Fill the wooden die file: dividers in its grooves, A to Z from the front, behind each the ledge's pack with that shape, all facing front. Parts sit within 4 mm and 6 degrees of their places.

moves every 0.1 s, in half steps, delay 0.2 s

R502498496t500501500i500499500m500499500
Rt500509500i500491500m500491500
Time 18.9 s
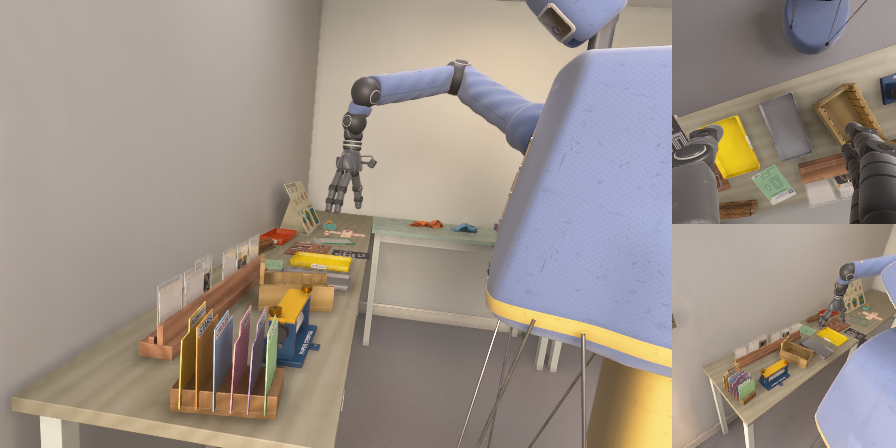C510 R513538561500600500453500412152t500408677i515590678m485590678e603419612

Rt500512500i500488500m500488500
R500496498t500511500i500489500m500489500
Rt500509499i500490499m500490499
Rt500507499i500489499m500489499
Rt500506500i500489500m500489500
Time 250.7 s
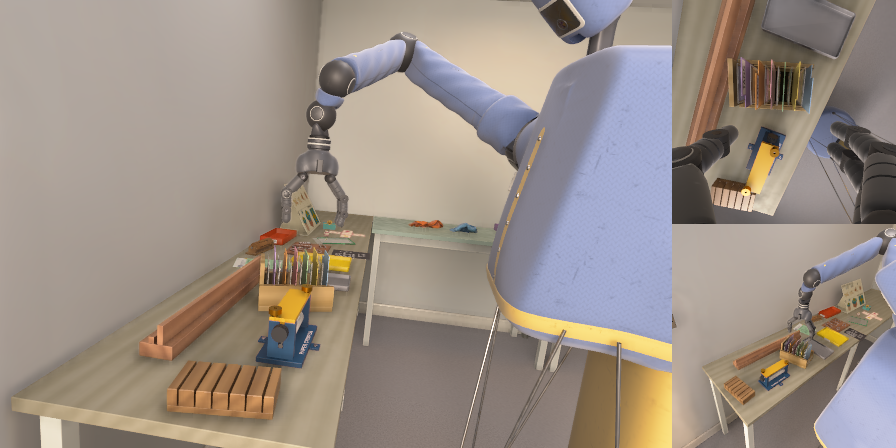C510 R490542503500600500598499520120t500428676i515571678m485570678e549411583

hold
hold
hold
hold
hold
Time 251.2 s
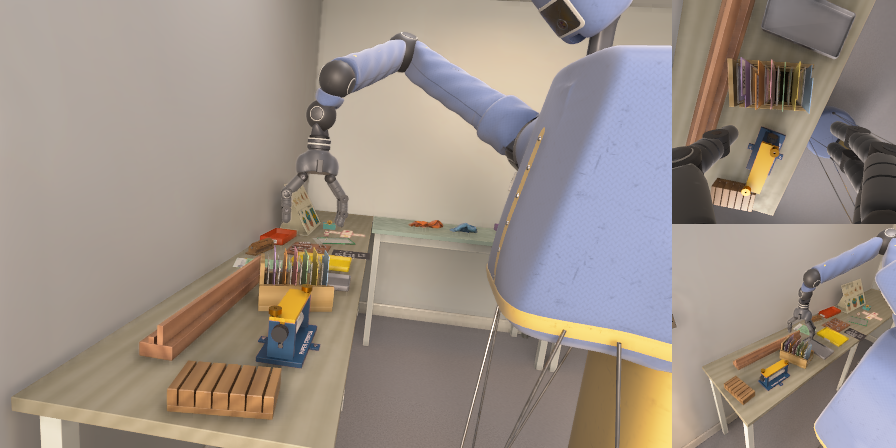C510 R490542503500600500598499520120t500428676i515571678m485570678e549411583

done
